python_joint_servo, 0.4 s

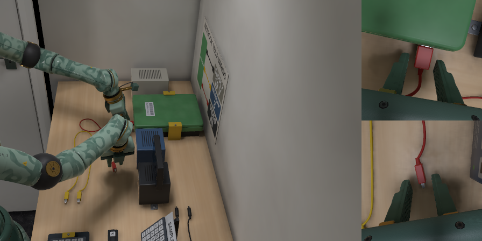R joints 53 -5 -61 50 78 -88 -26, 489 59 49, -4 27 -96, 99 11 -1, 29. L joints 42 34 -50 78 62 -79 49, 558 264 54, 35 -4 -94, -10 -99 0, 36. Torso joints 414. Base. Camera 397 -927 1064, 23 74 -64, 97 -23 8
right.servo_j([0.918, -0.081, -1.060, 0.877, 1.362, -1.543, -0.457])
right.gripper.move(0.029)
left.servo_j([0.727, 0.591, -0.869, 1.359, 1.085, -1.370, 0.853])
left.gripper.move(0.036)
torso.move(0.414)
base.move(0.000, 0.000, 0.000)

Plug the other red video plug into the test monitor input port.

right.servo_j([0.921, -0.163, -1.075, 0.671, 1.301, -1.428, -0.578])
left.servo_j([0.712, 0.654, -0.845, 1.522, 1.206, -1.474, 0.914])
